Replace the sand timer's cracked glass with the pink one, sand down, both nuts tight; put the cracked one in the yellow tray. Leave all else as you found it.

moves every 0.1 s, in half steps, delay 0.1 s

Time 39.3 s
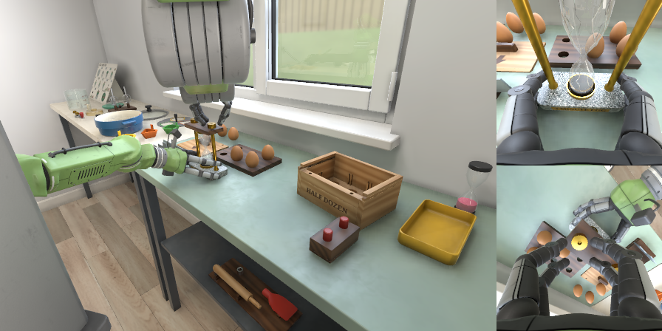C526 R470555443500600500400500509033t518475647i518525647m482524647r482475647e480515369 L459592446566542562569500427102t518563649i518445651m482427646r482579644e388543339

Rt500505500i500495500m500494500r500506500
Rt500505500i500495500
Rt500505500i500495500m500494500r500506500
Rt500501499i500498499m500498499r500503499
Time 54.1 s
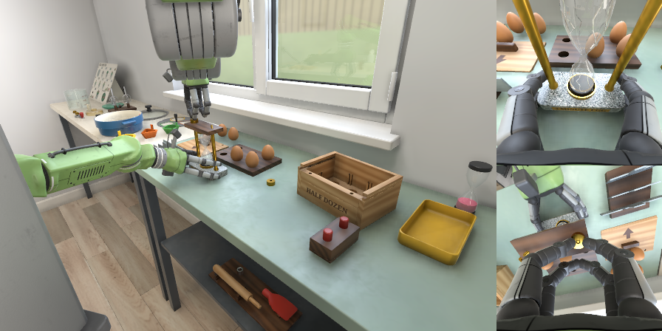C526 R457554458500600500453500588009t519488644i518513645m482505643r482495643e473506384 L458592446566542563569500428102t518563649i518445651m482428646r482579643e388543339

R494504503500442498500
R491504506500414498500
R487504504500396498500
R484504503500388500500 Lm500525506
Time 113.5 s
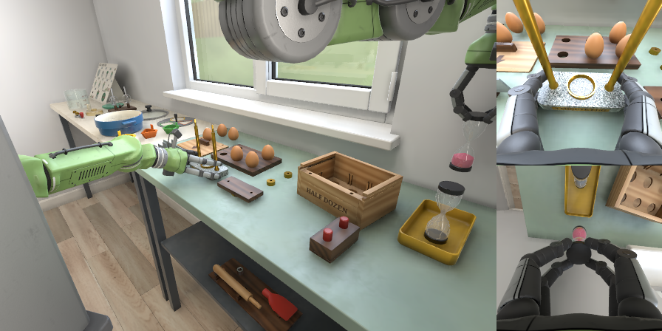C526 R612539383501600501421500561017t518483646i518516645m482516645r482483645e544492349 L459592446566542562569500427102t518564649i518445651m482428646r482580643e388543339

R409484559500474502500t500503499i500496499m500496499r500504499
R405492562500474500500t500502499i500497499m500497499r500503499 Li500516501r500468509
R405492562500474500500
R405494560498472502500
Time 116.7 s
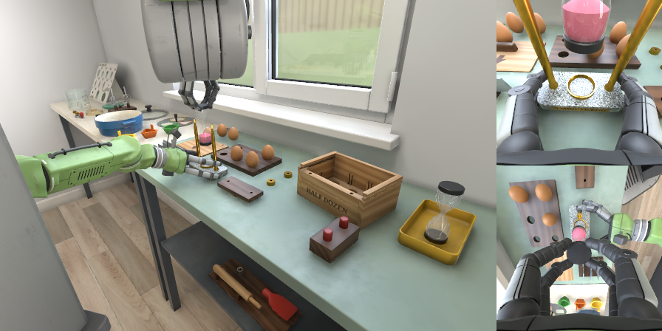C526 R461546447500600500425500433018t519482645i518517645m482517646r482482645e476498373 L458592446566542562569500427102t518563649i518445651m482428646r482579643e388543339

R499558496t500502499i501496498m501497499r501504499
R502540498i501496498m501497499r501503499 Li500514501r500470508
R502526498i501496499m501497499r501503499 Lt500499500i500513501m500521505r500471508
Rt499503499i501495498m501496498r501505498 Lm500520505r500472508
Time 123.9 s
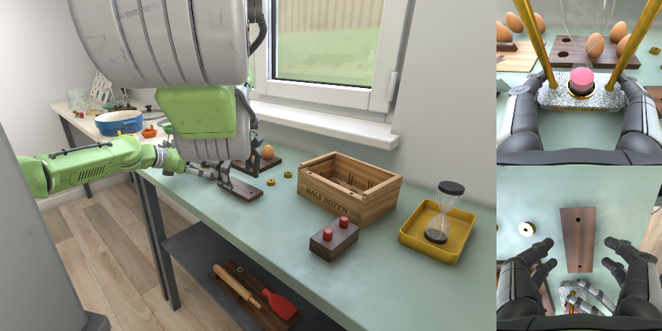C526 R489587411500600500427500431076t519454647i518546646m482546646r482454647e487527333 L459592446566542562569500427102t518563649i518445651m482428647r482579643e388544339

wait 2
R500508498
R500516498
R500524498
R500526498
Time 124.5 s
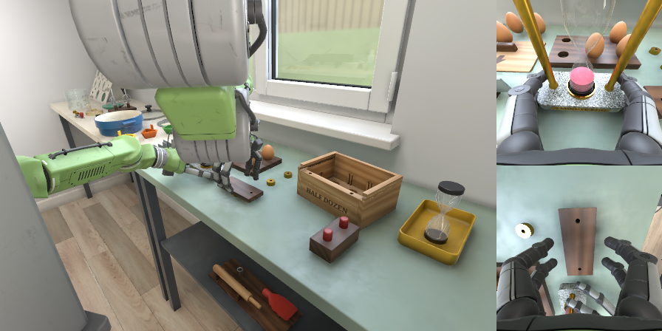C526 R489589411500600500427500431076t519454647i518546646m482546646r482454647e487527333 L459592446566542562569500427102t518563649i518445651m482428647r482579643e388544339

R500526498
R500520498
R500510498 Li500518501
hold
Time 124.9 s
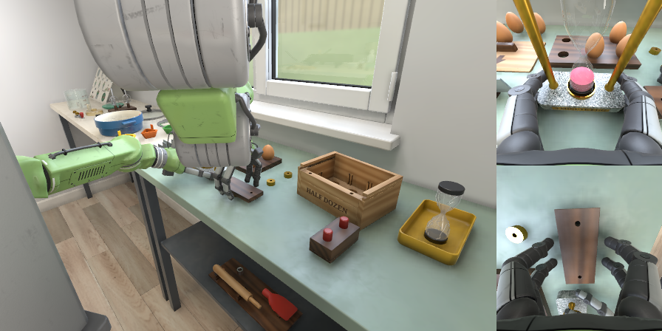C526 R489594411500600500427500431076t519454647i518546646m482546646r482454647e487529333 L459592446566542562569500427102t518563649i518445651m482428647r482579643e388544339

hold
Rt500505500i500494500m500494500r500506500
Rt500511500i500488500m500488500r500511500
Rt500512500i500488500m500488500r500512500
Rt500504500i500494500m500494500r500506500
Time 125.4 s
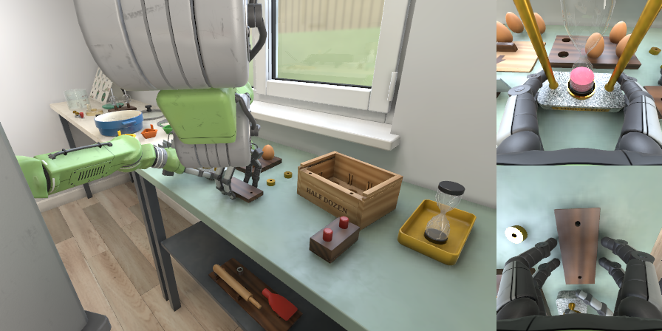C526 R489594411500600500427500431061t519462647i518538646m482538646r482461647e487529333 L459592446566542562569500427102t518563649i518445651m482428647r482579643e388544339

Rt500515497i500478496m500478496r500522496
Rt500524493i500466489m500465489r500534489
Rt500525492i500465487m500464487r500536487
Rt500520494i500471491m500471490r500530490
Rt500516496i500477494m500476493r500524493
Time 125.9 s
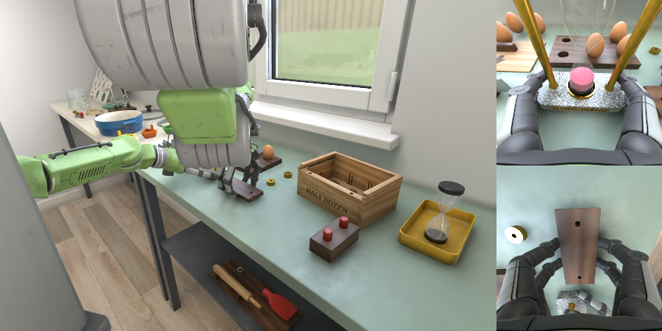C526 R489594411500600500427500431050t519467646i518532646m482533646r482467646e487529333 L459592446566542562569500427102t518563649i518445651m482428647r482579643e388544339

Rt500513497i500480495m500480495r500521495
Rt500511498i500483496m500482496r500518496
R500494498t500510498i500485497m500485497r500516497
R500488498i500486497r500515497
R500474498t500510498m500486497 Lr500465509
R500460498
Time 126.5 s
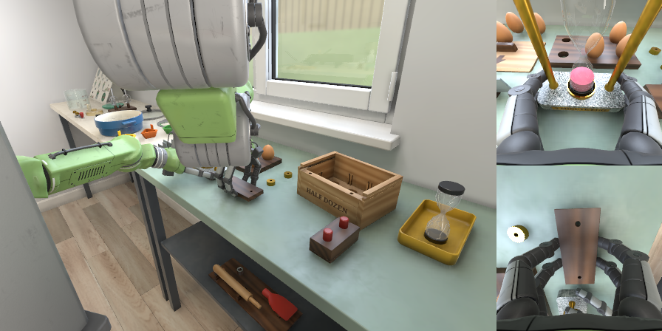C526 R489593411500600500427500431051t519466646i518533646m482533646r482466646e487529333 L459592446566542562569500427102t518563649i518445651m482428647r482579643e388544339

R500444498m500485497
R500426498
R500410498
R500400498
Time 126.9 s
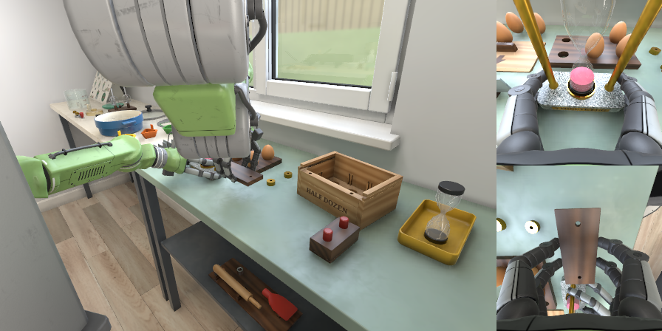C526 R489580411500600501427501431051t519466646i518533646m482533646r482466646e487526333 L459592446566542562569500427102t518563649i518445651m482428647r482579643e388544339

R500396498
R500394498
R494404503
R490420512 Lm500524505
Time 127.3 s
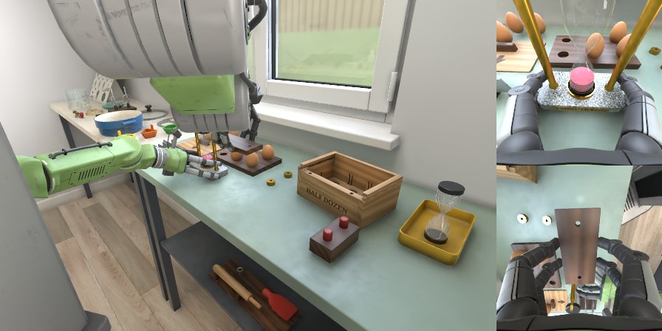C526 R489558411500600501427501432051t519466646i518533646m482533646r482466646e487517335 L459592446566542562569500427102t518563649i518445651m482428647r482579643e388544339

R480442526498502500500
R467462542
R454480559
R442492573 Li500517501r500466509
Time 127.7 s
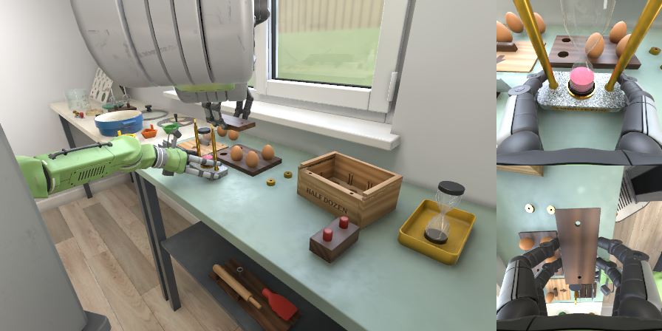C526 R484547418500600500426500432051t519466646i518533646m482533646r482466646e486509343 L459592446566542562569500427102t518563649i518445651m482428646r482579643e388544339

R437498580e477480577
R435498583502502500500e473474578 Lt500496501
R439498578e473482576 Le500498500
R445498569 Li500516501m500523506
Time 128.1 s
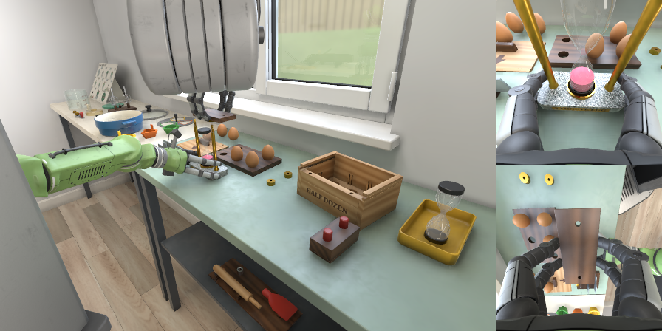C526 R471547435501600499426500433051t519466646i518533646m482533646r482466646e482504359 L459592446566542562569500427102t518563649i518445651m482428646r482579643e388543339

R457500554
R469502540502502502500
R480510524 Li500517501
R492522512 Lt500495501i500518501m500525506r500465509
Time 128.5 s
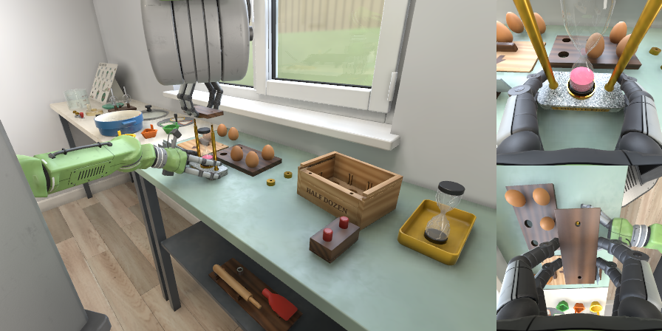C526 R462548446500600499425500433051t519466646i518533646m482533646r482466646e477502372 L458592446566542562569500427102t518563649i518445651m482428646r482579643e388543339

R498526500
R502522498
R501514496
hold
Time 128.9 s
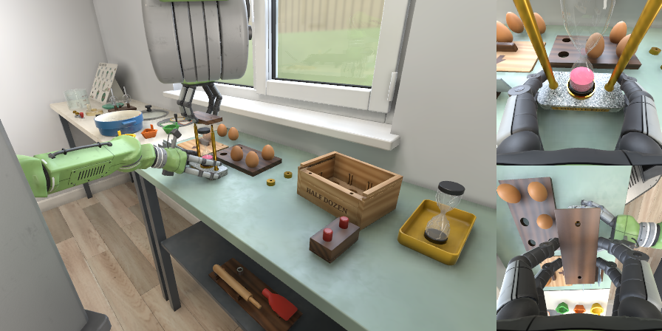C526 R461553447500600500425500433051t519466646i518533646m482533646r482466646e476504373 L458592446566542562569500427102t518563649i518445651m482428646r482579643e388543339

R500498498
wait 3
R502500498
hold
R502502498
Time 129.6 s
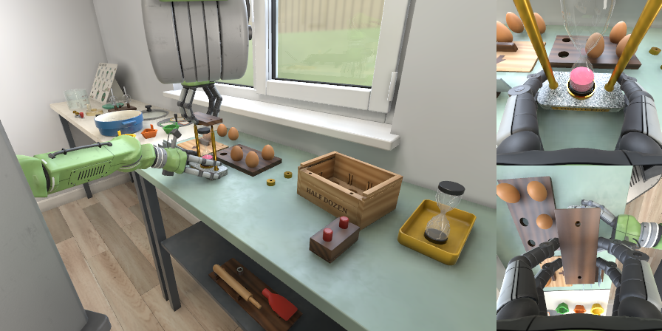C526 R461553447500600500425500433051t519466646i518533646m482533646r482466646e476505373 L458592446566542562569500427102t518563649i518445651m482428646r482579643e388543339

R502502498
R500504498500502500500
R500504498
R500504498
